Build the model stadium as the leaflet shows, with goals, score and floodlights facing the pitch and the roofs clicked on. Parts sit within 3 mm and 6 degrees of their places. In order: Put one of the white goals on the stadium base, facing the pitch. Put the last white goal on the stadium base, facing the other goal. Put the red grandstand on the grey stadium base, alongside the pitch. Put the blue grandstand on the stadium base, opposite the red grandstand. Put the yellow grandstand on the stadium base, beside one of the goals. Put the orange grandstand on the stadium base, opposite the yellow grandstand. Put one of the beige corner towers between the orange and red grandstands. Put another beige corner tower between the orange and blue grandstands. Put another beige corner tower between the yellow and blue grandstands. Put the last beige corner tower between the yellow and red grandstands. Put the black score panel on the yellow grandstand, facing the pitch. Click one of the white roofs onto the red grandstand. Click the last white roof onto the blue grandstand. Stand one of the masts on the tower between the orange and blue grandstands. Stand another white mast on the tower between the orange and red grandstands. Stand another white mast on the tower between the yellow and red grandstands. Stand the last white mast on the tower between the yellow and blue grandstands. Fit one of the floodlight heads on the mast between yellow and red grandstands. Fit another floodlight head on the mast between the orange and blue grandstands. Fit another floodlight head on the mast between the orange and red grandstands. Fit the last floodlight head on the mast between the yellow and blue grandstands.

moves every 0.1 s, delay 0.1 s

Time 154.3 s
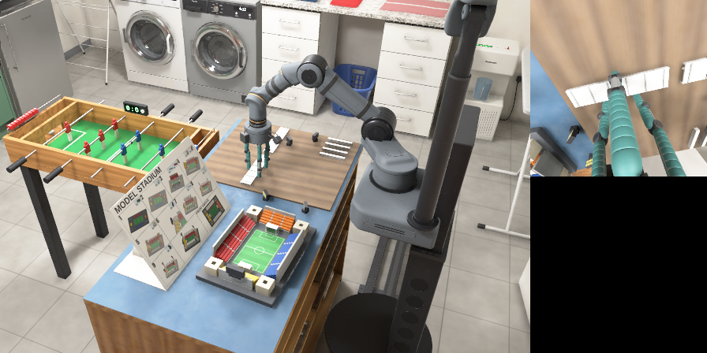C536 R492785654500600499486501599061e537677639

hold
hold
R500500500500500500490
hold
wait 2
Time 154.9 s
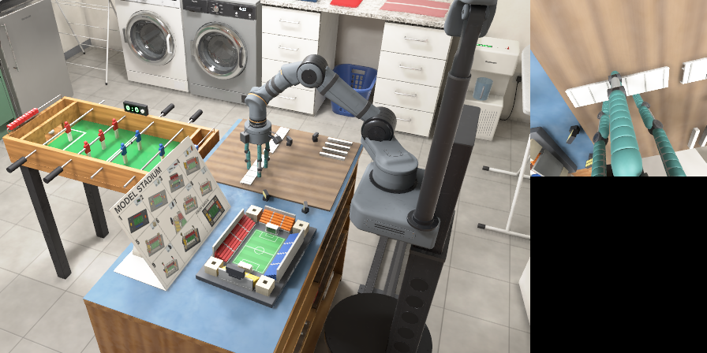C536 R492785654500600499486501599060e537676639

hold
R499495498
R499489495
R498482485
R496479474
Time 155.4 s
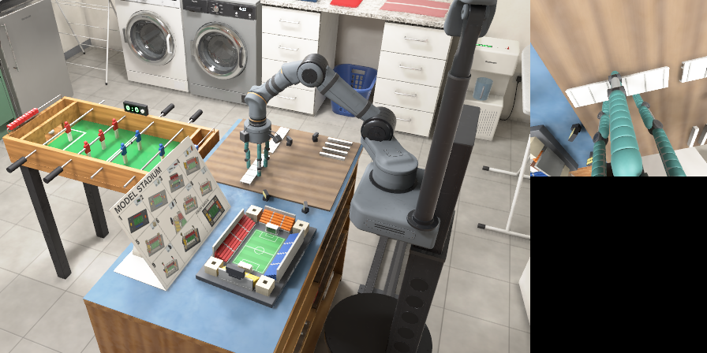C536 R492783653500600499486501599060e538675638

R494479462501501500500
R492482455
R492485450500501499500
R492487449
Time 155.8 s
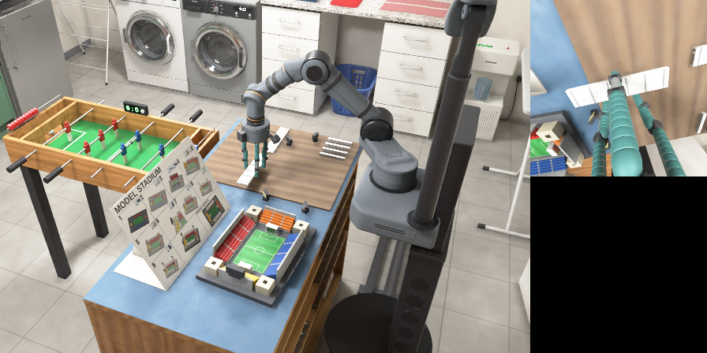C536 R490774639499600500487500599060e539669629

R492488449e498497474
R492489450499501500500e497497475
R493490450e496496475
R491490449500501500500
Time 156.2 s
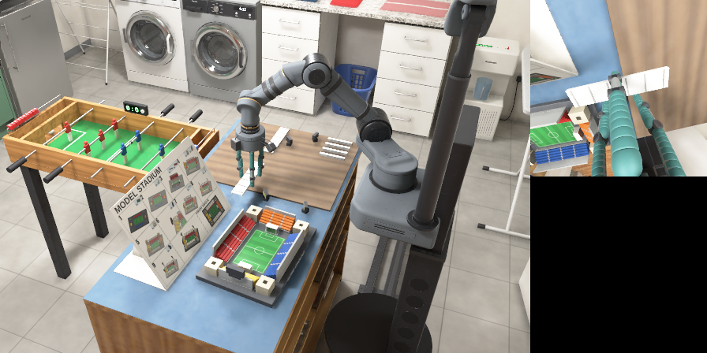C536 R486769617500600500488500599060e537666617

R491491448500501500500
R491492448
R492492449
R492493449500501500500
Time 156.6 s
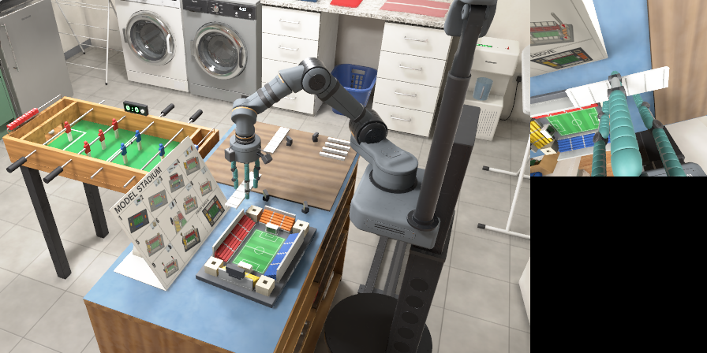C536 R482765594500600500490500599060e534665605

R491494448
R491495448499501501500
R491497449499501501500
R492499451
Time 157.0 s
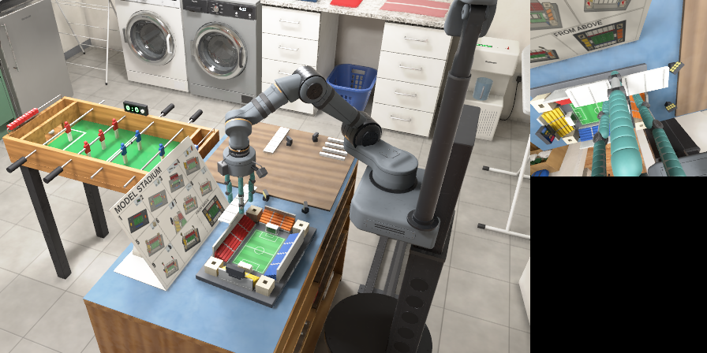C536 R479762575500600500491500600060e530666592

R493503458
R495507468500501501500e493511480
R497508482e496510489
R499507493
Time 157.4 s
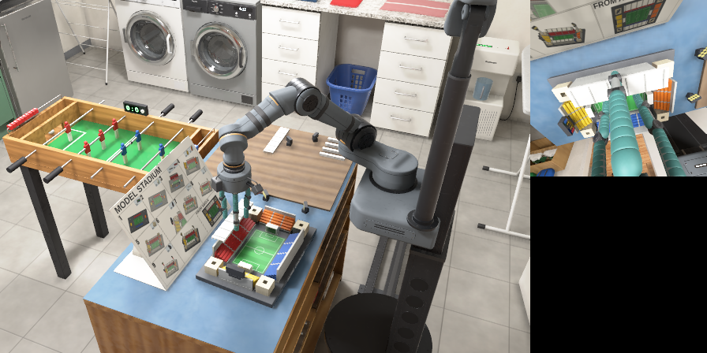C536 R475763554499600500492500600060e525670581

hold
hold
hold
hold
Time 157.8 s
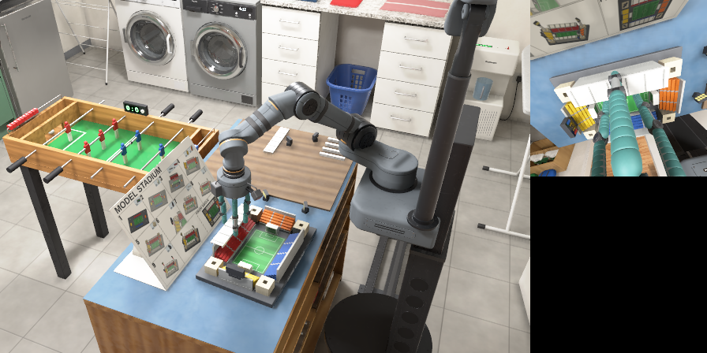C536 R475765552498600500493500600060e524672580

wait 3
R500501500
R500502500
R500504501499500499500
R500504501
R500505501
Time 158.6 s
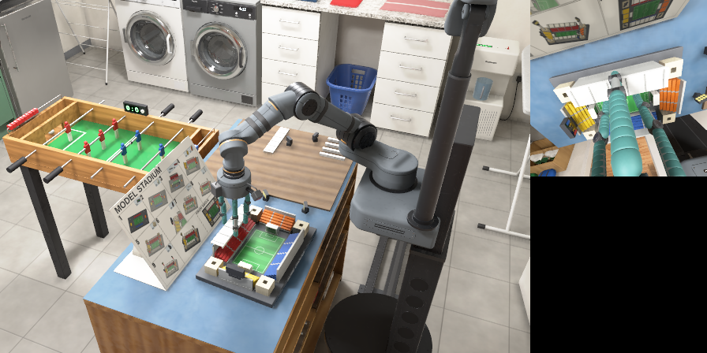C536 R475766552499600499493501600060e524672580

R501505500
R501505500
R500505500
R500505500
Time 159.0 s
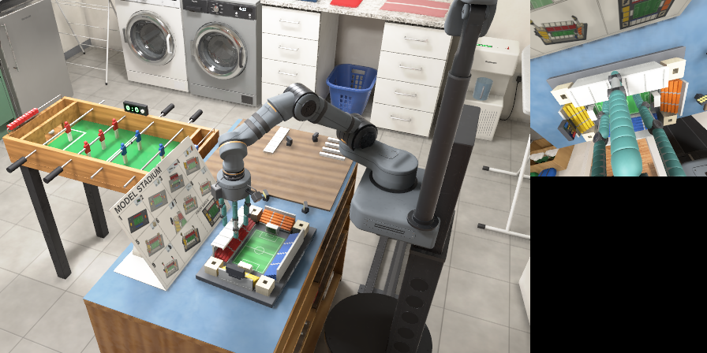C536 R475768552499600499493501600060e524673580

R500504500
R500503500
hold
hold
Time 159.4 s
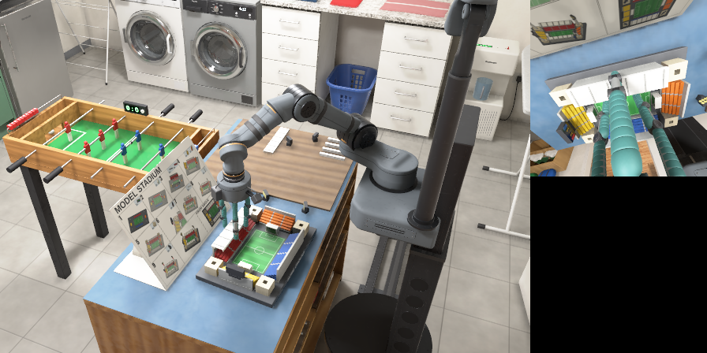C536 R475770552499600499493501600060e523674580

R500500500
hold
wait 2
R500500500500500500514
R500500500500500500510
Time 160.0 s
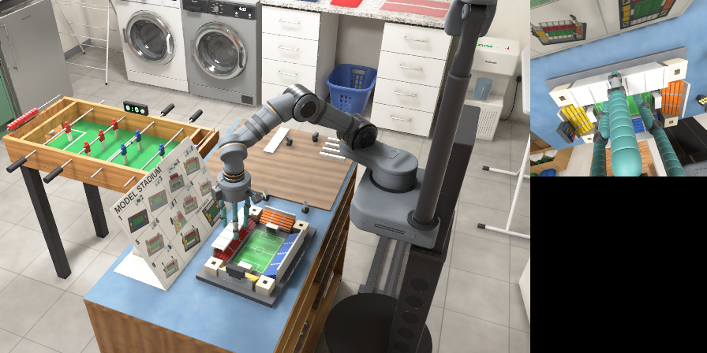C536 R475770552499600499493501600060e523674580

hold
hold
hold
hold
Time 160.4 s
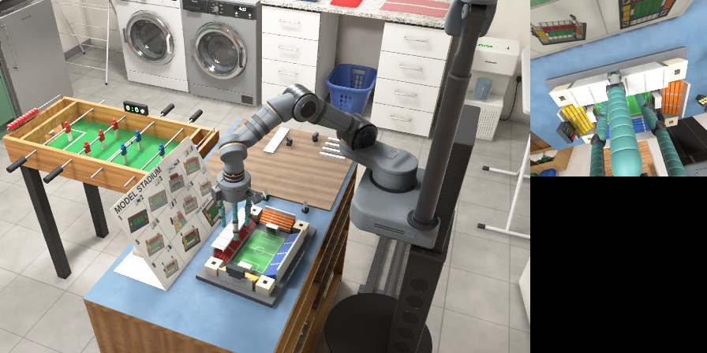C536 R475770552499600499493501600070e523674580

R500495500
R500490502
R503485510500503500500
R506484521500508500500
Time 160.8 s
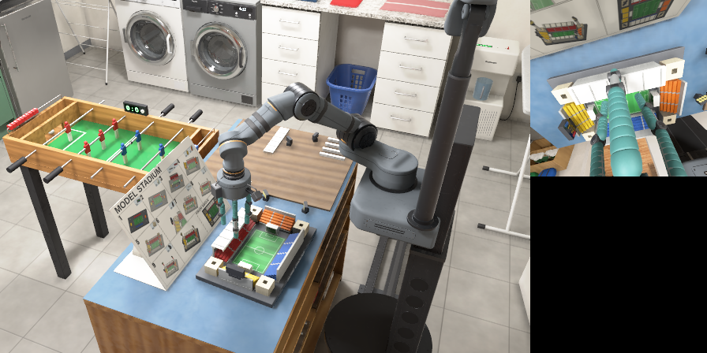C536 R475767553499600499493501600070e524673580

R510487534500513500500
R513493544500517500500
R515498549500518499500
R515501551500519499503
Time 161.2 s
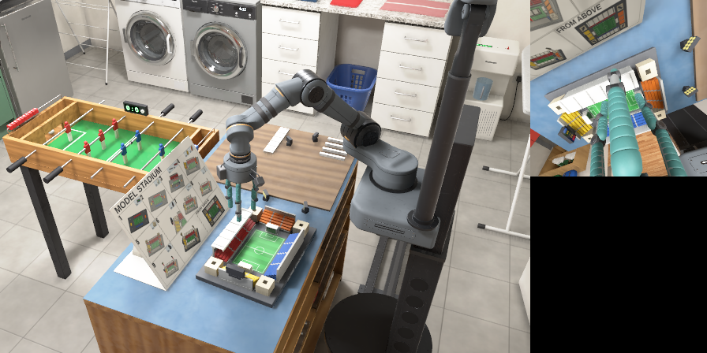C536 R480762569498600499514501599070e530667589

R515502550500519499500
R515502550500519499500
R514502551501519499500
R514502551501520499500
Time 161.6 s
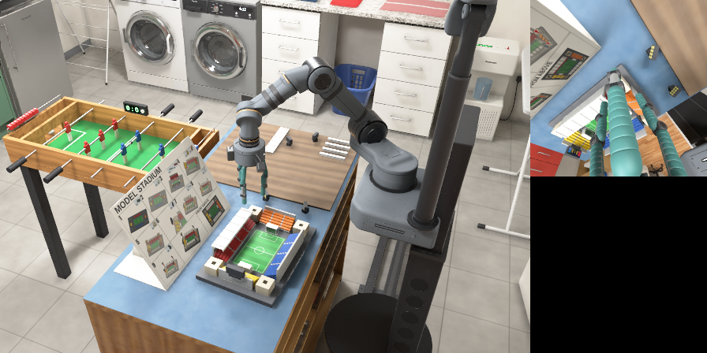C536 R486763588499600499538502593073e537663603

R514503551500520500500
R514503551500519500500e514499527
R514503552501519499500e512502526
R513503551501519499500e512501525
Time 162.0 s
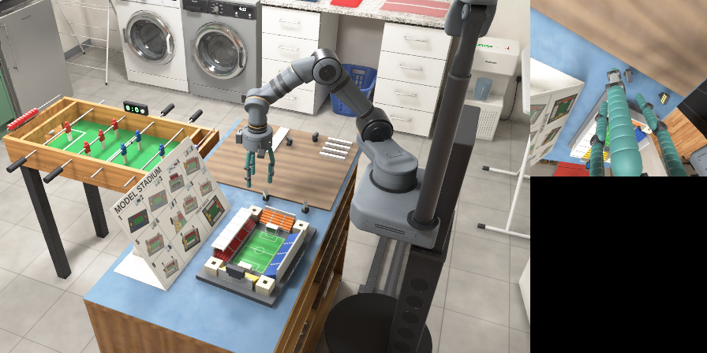C536 R493764613499600499566501575073e544661614

R512504551500519500500e510502526
R512504551500519500500
R512504552501519500500
R511505552501519500503
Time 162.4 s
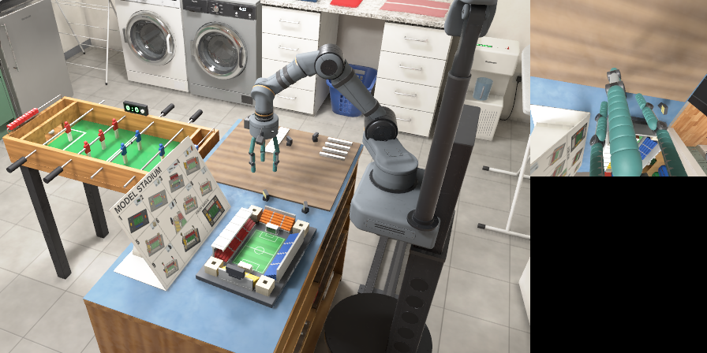C536 R498766635499600499585501553073e549662626

R511505551501519500503
R512505551500519499500
R511505551500519500500
R511506552501519500500
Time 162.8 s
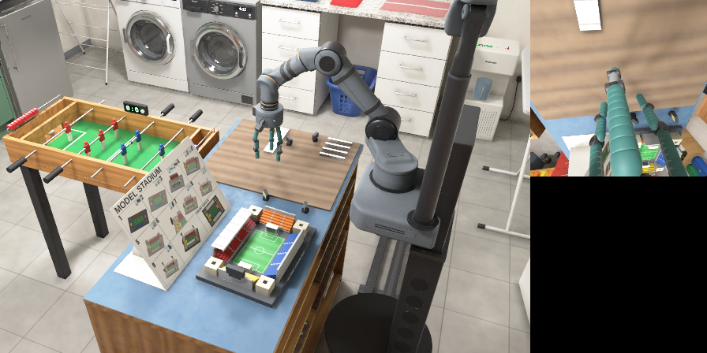C536 R503768657500600499596500527076e551664637

R510506552501519500500
R510506552501519500500
R510507551501519500500e502517528
R510507551501519500500e503520528
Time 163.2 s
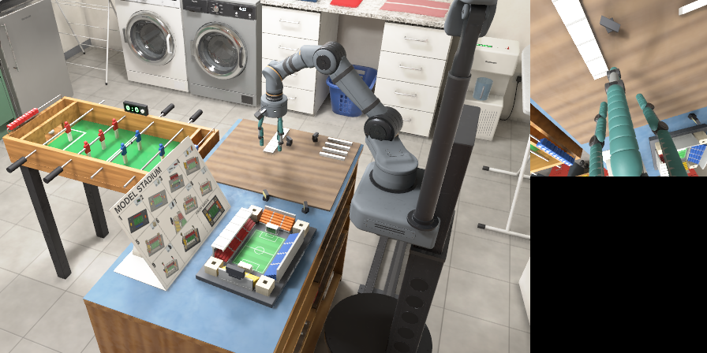C536 R508770679500600499600500498076e552669649

R510508551501519500500
R509509549501518500500
R506511541501515500500
R505512532501511500500
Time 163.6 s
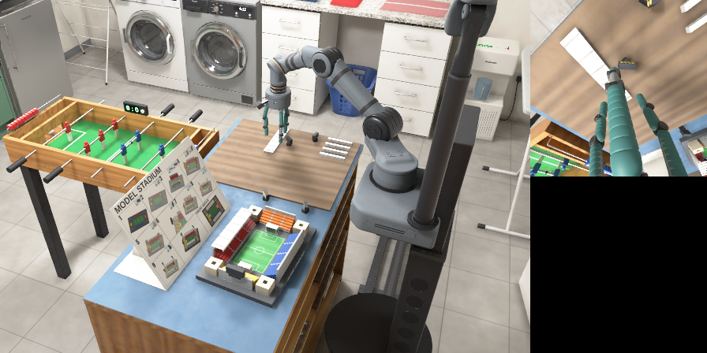C536 R513774701500600499596499471076e552678661

R503511519501507500500
R501508508
hold
hold
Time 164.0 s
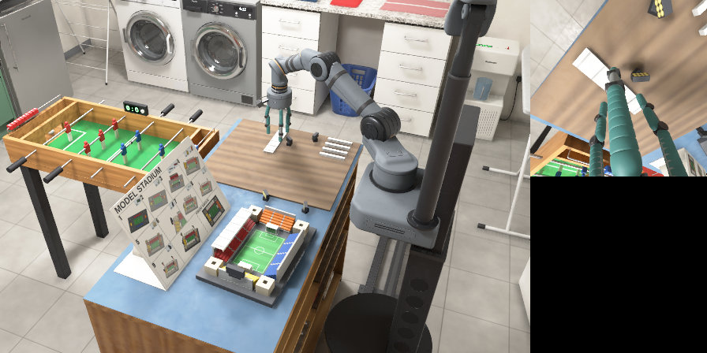C536 R514778708501600499593499463076e551685667

R500500500
hold
hold
hold
R500503500
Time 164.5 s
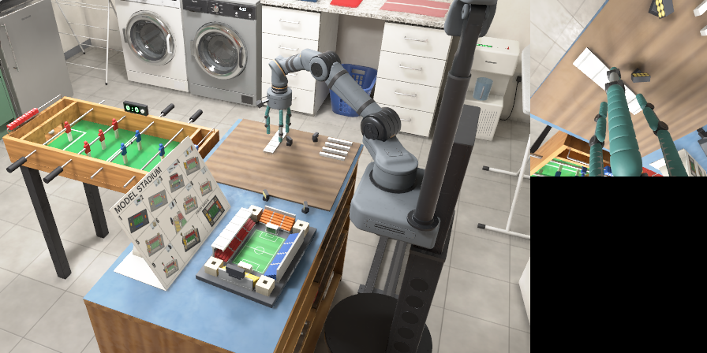C536 R514778708500600500593500463076e551685667

R501507500501500500500
R502512500
R501514500
R500512499
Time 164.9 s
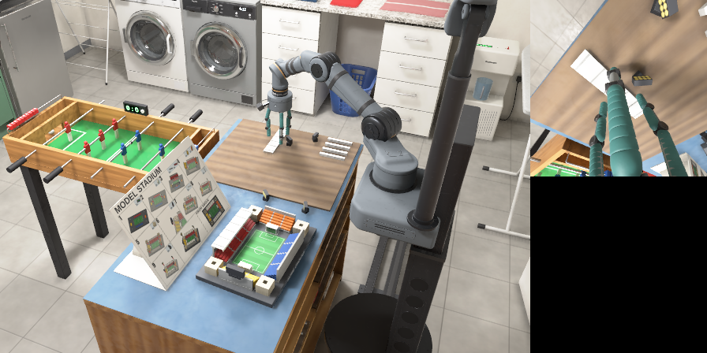C536 R515782708501600501593500463076e551685667

R500508499
R500504500
hold
hold
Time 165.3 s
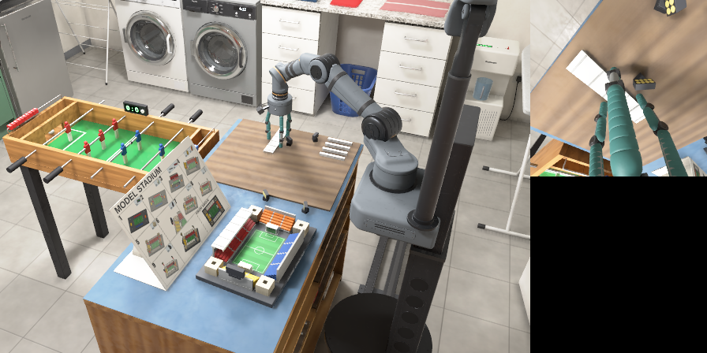C536 R515785707500600501593500463076e551687668

R500500500500500500477
hold
hold
hold
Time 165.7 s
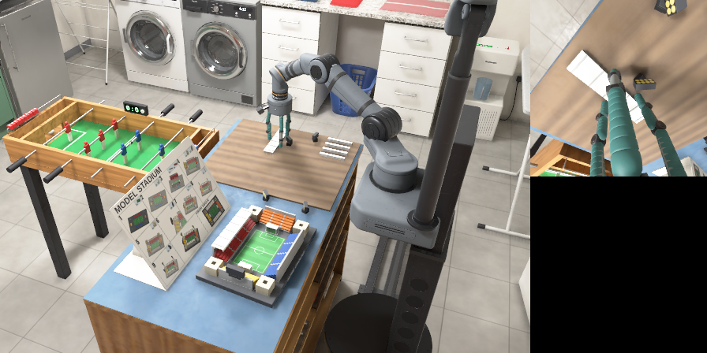C536 R515785707500600501593500463065e551687668

hold
hold
hold
R500500500500500500490
hold
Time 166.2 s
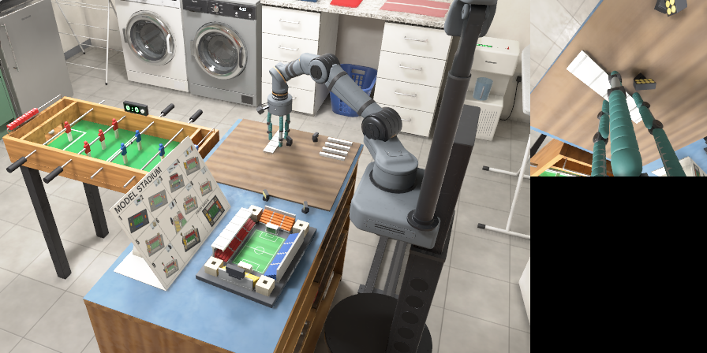C536 R515785707500600501593500463060e551687668

hold
hold
hold
R499494498500499500500
R498488495500497500500
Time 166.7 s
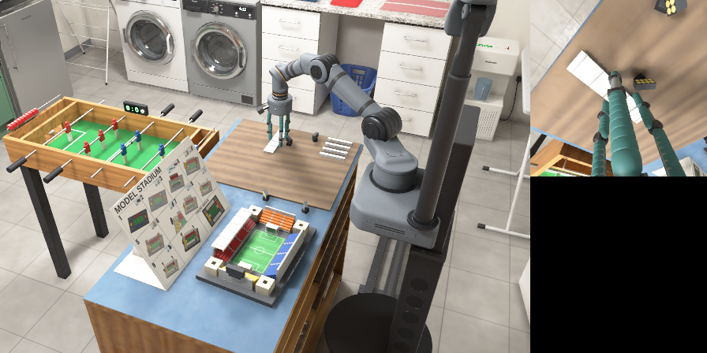C536 R515785707500600501593500463060e551687668

R494483485500490500500
R489481475500482500500
R484482464500474499500
R481485456500469499500
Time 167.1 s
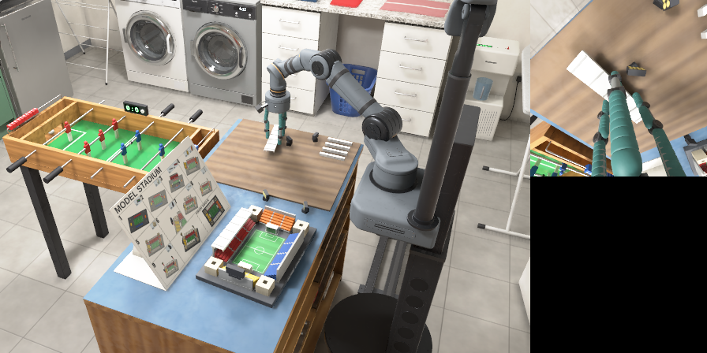C536 R511778700500600501598501482060e551681663

R481488451499467499500
R483489450499467500500e495487474
R484490450499467500500e497487473
R486490449499468500500e496487473
